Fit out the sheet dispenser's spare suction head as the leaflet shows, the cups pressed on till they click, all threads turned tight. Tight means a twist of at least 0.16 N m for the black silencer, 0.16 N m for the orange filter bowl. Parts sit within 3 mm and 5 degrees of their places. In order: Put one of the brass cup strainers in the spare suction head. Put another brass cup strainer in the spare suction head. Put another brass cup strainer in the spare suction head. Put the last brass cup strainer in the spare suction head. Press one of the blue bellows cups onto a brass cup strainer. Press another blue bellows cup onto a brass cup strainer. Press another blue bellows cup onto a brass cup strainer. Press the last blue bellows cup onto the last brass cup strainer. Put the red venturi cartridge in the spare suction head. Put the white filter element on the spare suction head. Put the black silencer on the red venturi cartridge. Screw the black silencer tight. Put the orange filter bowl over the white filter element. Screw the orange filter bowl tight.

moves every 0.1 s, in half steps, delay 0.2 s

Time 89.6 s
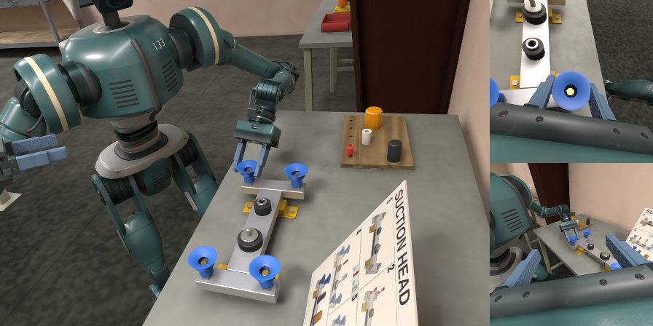C534 R407579392581518555558480421110e329623401 L481639440463569438416503554055e516622545

L500484500
L500470500
L507462503500498500463
L541464516500484500500
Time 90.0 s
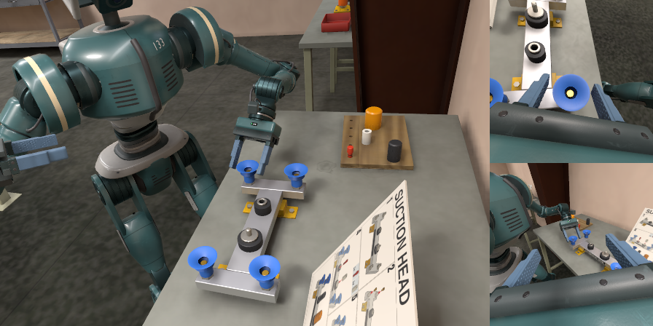C534 R407579392581518555558480421110e329623401 L481636440463568437415502553072e517621545

L576470532500468500500
L593478542499462502500
L595484542499462502500
L598494541501460503500e490420577
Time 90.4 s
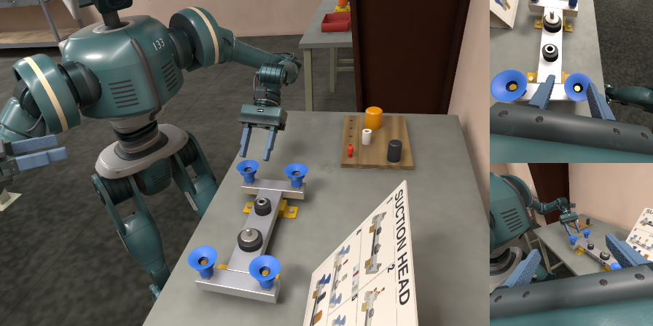C534 R407579392581518555558480421110e329623401 L490629444471568433409502542050e519614551

L596502541500462500500e480438564
L596510541500462500500e464496547
L595520542500462500500e452538533
L594528544501460503500e453546527
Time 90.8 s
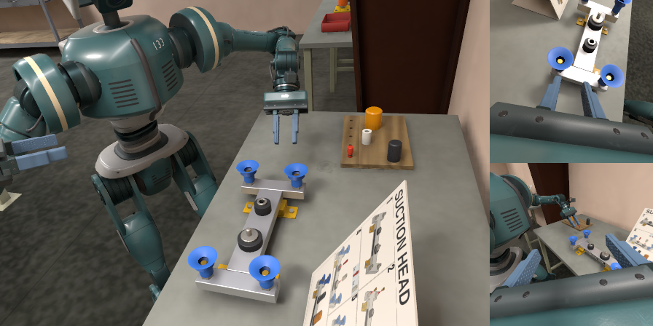C534 R407579392581518555558480421110e329623401 L511628453490568428401501515035e516598567

L594530544501460503500
L592532543502460501500
L592534543502460501500
L585534540502464501500
